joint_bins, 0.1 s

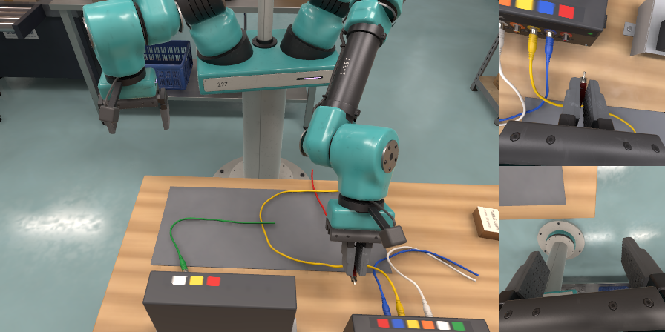R joints 1 25 111 -28 47 18, 564 -348 978, 0 0 -100, 0 -100 0, 94. L joints -17 65 69 -50 27 43, 873 9 888, 53 -10 -84, -18 -98 0, 9. Camera 1145 -199 1425, -69 8 -72, 12 99 0

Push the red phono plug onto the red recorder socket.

128 128 128 128 128 128 255 130 133 117 136 131 117 0
